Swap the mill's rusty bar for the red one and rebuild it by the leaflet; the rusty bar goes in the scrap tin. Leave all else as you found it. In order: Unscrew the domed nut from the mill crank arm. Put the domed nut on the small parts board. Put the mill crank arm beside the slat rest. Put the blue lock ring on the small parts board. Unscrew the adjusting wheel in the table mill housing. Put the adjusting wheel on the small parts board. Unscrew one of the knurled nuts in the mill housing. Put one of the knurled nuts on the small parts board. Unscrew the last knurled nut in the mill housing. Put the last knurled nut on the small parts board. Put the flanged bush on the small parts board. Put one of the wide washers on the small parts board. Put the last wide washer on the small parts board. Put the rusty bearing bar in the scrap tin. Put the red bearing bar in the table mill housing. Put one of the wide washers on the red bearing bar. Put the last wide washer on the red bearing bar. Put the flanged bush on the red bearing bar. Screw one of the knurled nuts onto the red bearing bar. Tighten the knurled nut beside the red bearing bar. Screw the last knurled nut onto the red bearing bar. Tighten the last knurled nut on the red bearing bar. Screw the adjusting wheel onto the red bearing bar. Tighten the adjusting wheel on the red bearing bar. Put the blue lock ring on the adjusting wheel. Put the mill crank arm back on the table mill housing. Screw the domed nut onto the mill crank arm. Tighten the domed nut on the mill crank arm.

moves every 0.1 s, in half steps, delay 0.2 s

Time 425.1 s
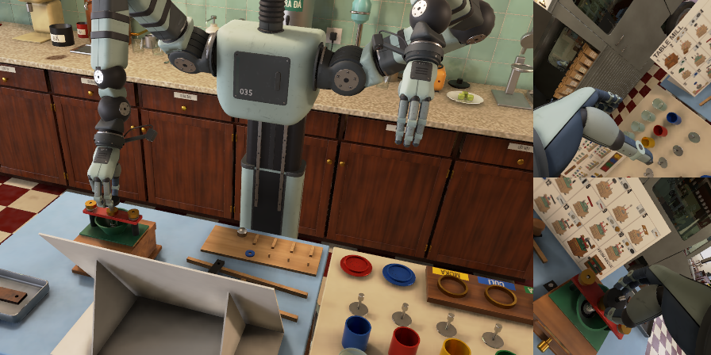C531 R422650470501600499478500402029t512518604i521559606m505560605r492536547e423538523 L567585440500600500525500597081t513510603i518411604m503411605r489410602e616551509

R498500504503590500500t504516496r500501500
R497500503501602502500
R497500503503610503500
R498500501501612502500e532540464
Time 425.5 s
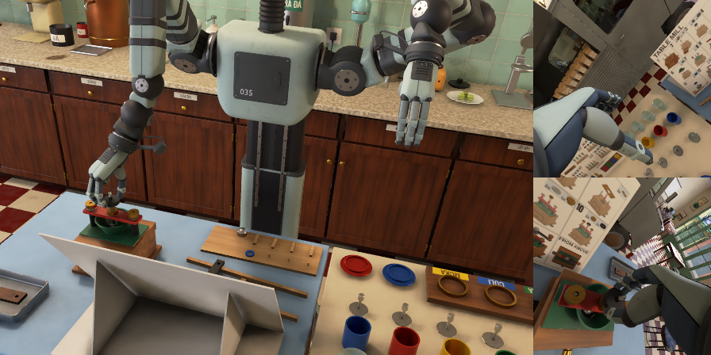C531 R423650470501600500425500434029t512518604i521560606m505560605r492536547e445538513 L568585439500600500525500597081t513510603i518411604m503411605r489410602e616551509

R498500501501610502500
R498500501498610501500
R498500501498610501500t500516496i498492498
R497498503500610500500
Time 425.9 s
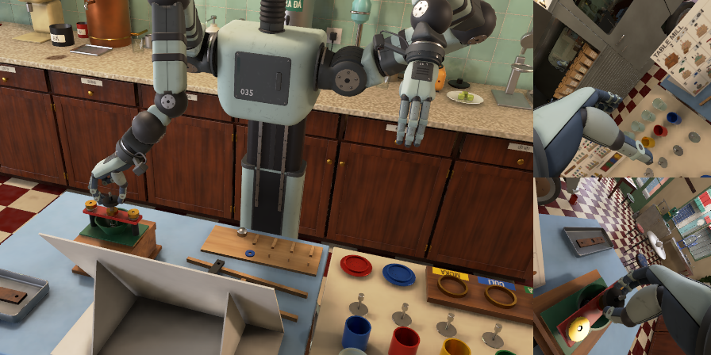C531 R423650470500600500401500511029t514518604i521560606m505560605r492537547e454546505 L568585440500600500525500597081t513510603i518411604m503411605r489410602e616551509

R497498503500610500500
R497500503501610502500
R500500503500608500500
R500500503498608501500
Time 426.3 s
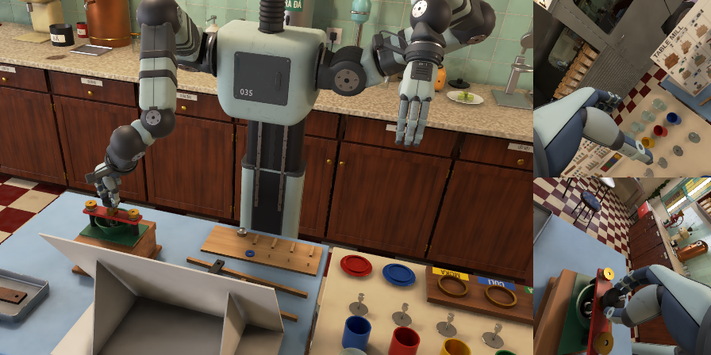C531 R423650470500600500442500582029t512518604i520560605m505560605r492537547e449557498 L567585439500600500525500597081t513510603i518411604m503411605r489410602e616551509

R500500503498608501500
R501500504499608498500e418526513
R500500503499576498500
R500500503500530500500
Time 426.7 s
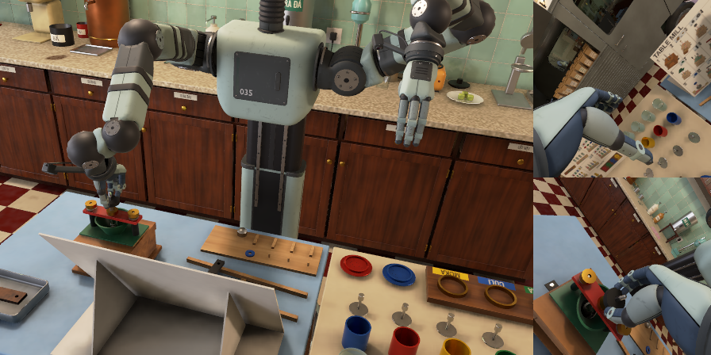C531 R423650470499600500522500598029t512519604i520560605m505561605r492537547e439568495 L567585440500600500525500597081t513510603i518411604m503411605r489410602e616551509

R501500502500506500500
R501500502
Rt502514497i499492498
R500500503499496498500t500506499i499496499m500497499
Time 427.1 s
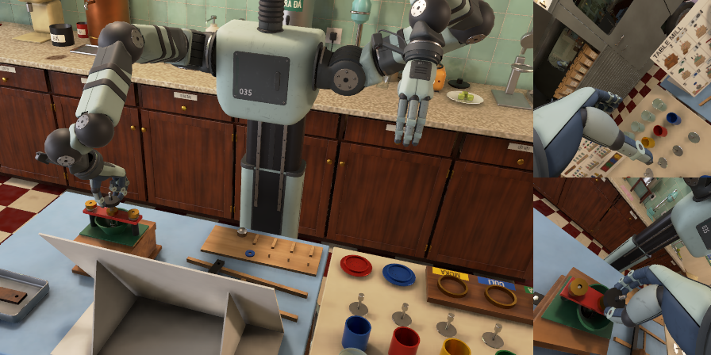C531 R423650470500600501554500584029t513519604i520560605m505561605r492537547e430570498 L567585440500600500525500597081t513510603i518411604m503411605r489410602e616551509

R500500503497494500500t499500500i499500500m500501500
R500500503498494501500t499499500i500501500
R500500503500496500500m500501500
R501500502500496500500t500499500i500501500m500501500
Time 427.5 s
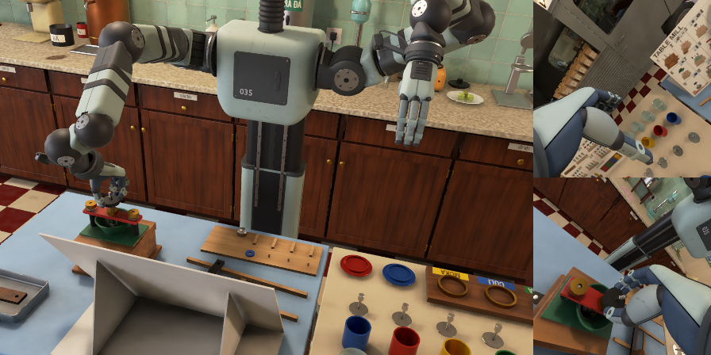C531 R423650470500600500552500585031t513518604i520561605m505561605r492537547e429570498 L567585440500600500525500597081t513510603i518411604m503411605r489410602e616551509

R500500503500492500500t500498500i500502500m500502500
R498498504500462500500t500494500i500506500m500505500r500499501
R500498503499422498500i500506500r500499504
R501498504500398500500i500504500r500498505
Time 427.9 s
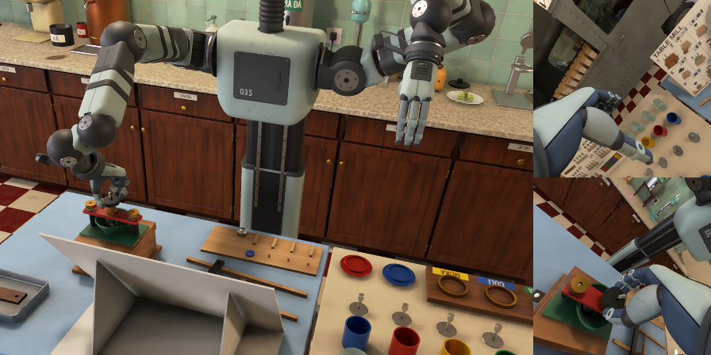C531 R423650470500600500549500587034t513516604i520563606m505563606r492537547e431570497 L567585440500600500525500597081t513510603i518411604m503411605r489410602e616551509

R501498504500392500500i500501500m501501500r500498506
R500498503502392499500r500499504
R498498504502392499500r500499503
R497498505499392498500r500500502e547446523
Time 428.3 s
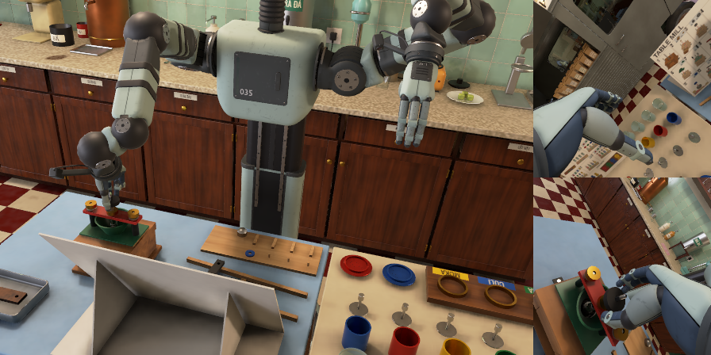C531 R423650470500600500481500598044t513511604i520568606m505567606r492534552e445562496 L568585439500600500525500597081t513510603i518411604m503411605r489410602e616551509

R498498504499394498500
R500498503499394498500
R500500503499392498500e508456530
R498500501499392498500e485462529
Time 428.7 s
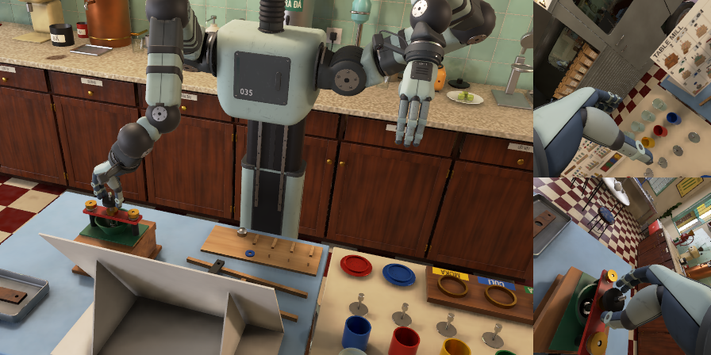C531 R423650470500600500415500553044t513511604i520568606m506567606r492534555e455551501 L567585440500600500525500597081t513510603i518411604m503411605r489410602e616551509

R498500501499392498500
R498500501499394498500
R500500503499394498500
R500498503499402498500
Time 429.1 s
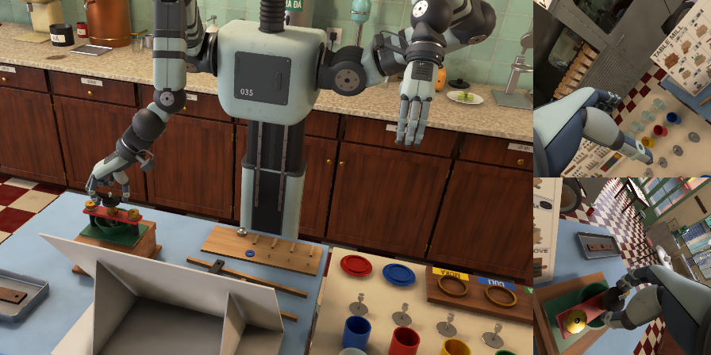C531 R423650470500600500403500474044t513511604i520568606m506567606r492534555e454542508 L568585440500600500525500597081t513510603i518411604m503411605r489410602e616551509

R498498501499412498500
R498500501499418498500
R498500501499418498500
R498500501499416498500
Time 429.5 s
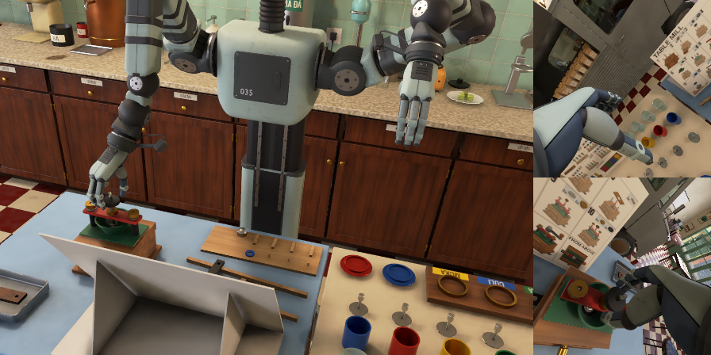C531 R423650470500600501453501412044t513511604i520568606m506567606r492534555e432537518 L567585440500600500525500597081t513510603i518411604m503411605r489410602e616551509

R497500500499412498500
R498500501499402498500
R498500501499392498500
R498500501499390498500
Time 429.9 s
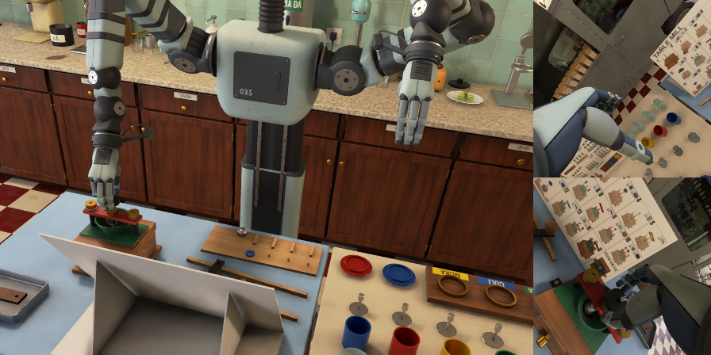C531 R423650470500600500506500400044t513511604i520568606m506567606r492534555e417540526 L567585440500600500525500597081t513510603i518411604m503411605r489410602e616551509

R498498501499390498500
R498498501500390500500
R500500503500390500500
R501500504500390500500
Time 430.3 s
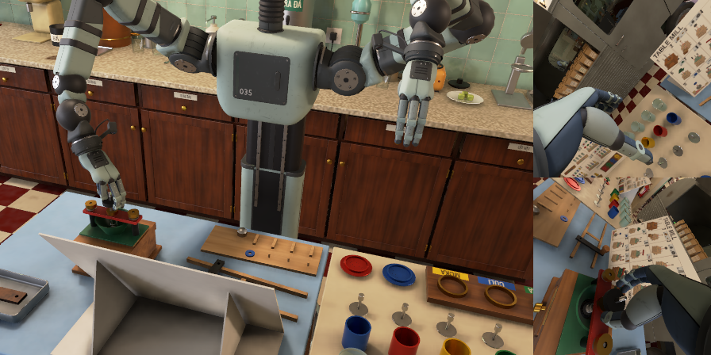C531 R422650470500600500577500436044t513511604i520568606m506567606r492534555e410548524 L567585440500600500525500597081t513510603i518411604m503411605r489410602e616551509

R501500504500390500500
R500500503500392500500
R500498503502392499500
R500498506502392499500
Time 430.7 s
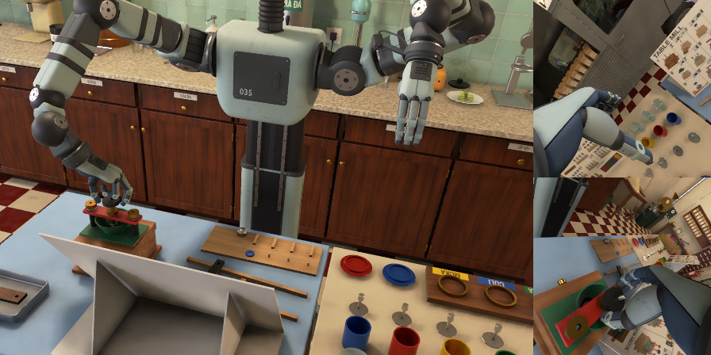C531 R422650470500600500599501515044t513511604i520568606m506567606r492534555e414557512 L567585440500600500525500597081t513510603i518411604m503411605r489410602e616551509

R500500506500392500500
R500500503500392500500
R500496503500410500500
R500496503500452500500
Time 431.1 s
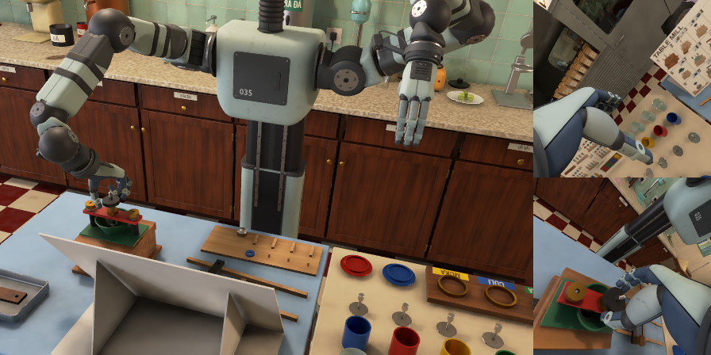C531 R422650470500600500548500588044t513511604i520568606m506567606r492534555e431566499 L567585440500600500525500597081t513510603i518411604m503411605r489410602e616551509

R500498506500486500500
R497502505
hold
Rt500503500i500497500m500497500
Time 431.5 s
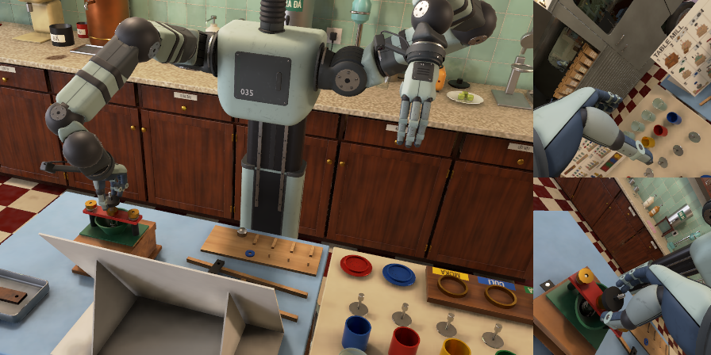C531 R423650470500600500517500599044t513511604i520568606m506567606r492534555e438567496 L568586439500600500525500597081t513510603i518411604m503411605r489410602e616551509

Rt500505500i500495500m500494500
hold
R500498503t500505500i500495500m500494500
Rt500504500i500494500m500497500
